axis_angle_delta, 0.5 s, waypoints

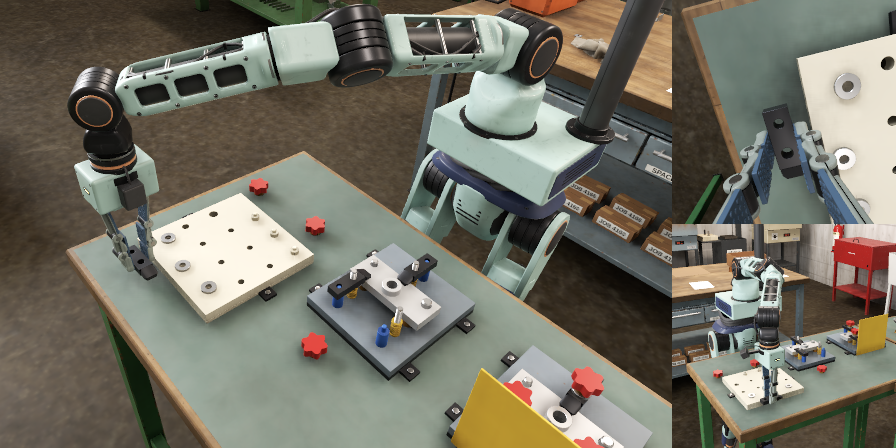R 684 -233 915, 0 0 -100, -100 -2 0, 23. Base. Camera 907 434 1543, -55 -53 -65, -73 68 7

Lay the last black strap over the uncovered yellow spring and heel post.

position: -4.9 8.4 5.1; rotation: -0.01 0.02 1.00 16.1; gripper: 0.0
base: 0.0 0.0 0.0
